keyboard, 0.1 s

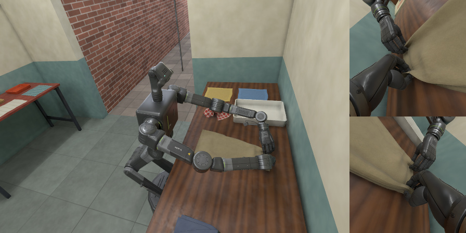R 410 969 733, 21 98 2, 44 -11 89, 6, tips 16 43 119, 21 63 124, 4 65 124, -12 63 122, -28 65 110. L 459 969 865, 16 98 -14, 18 11 98, 5, tips 16 -43 120, 21 -63 124, 4 -64 123, -12 -63 122, -28 -66 110. Base. Camera 986, -8 58 81, 99 13 0

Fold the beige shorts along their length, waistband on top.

R> x1 ring 0 -1 0 L> s2 x1 thumb 1 2 1 index 0 -1 1 middle 0 -1 1
